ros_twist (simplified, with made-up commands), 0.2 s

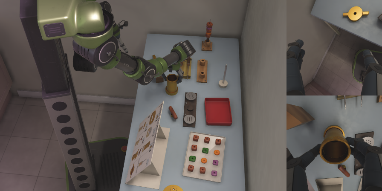R 451 136 849, 2 -1 -100, 93 -36 2, 47, tips 0 -32 145, 12 31 146, -12 33 146. L 229 384 965, 38 30 -88, 8 -95 -29, 126, tips 0 75 145, 12 -74 147, -12 -74 147. Base. Camera 89 -1247 2409, 9 64 -76, 98 -18 -3

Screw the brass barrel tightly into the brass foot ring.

right_twist: {linear: {x: 0.006, y: 0.005, z: -0.003}, angular: {x: -0.02, y: -0.04, z: -1.52}}
right_gripper: {position: 0.032}
right_thumb: {thumb_x: 0.000, thumb_y: 0.000, thumb_z: 0.000}
right_index: {index_x: 0.000, index_y: 0.000, index_z: 0.000}
right_middle: {middle_x: 0.000, middle_y: 0.000, middle_z: 0.000}
left_twist: {linear: {x: 0.002, y: 0.000, z: -0.001}, angular: {x: 0.00, y: 0.00, z: 0.00}}
left_gripper: {position: 0.126}
left_thumb: {thumb_x: 0.000, thumb_y: 0.000, thumb_z: 0.000}
left_index: {index_x: 0.000, index_y: 0.000, index_z: 0.000}
left_middle: {middle_x: 0.000, middle_y: 0.000, middle_z: 0.000}
cmd_vel: {linear: {x: 0.000, y: 0.000}, angular: {z: 0.00}}
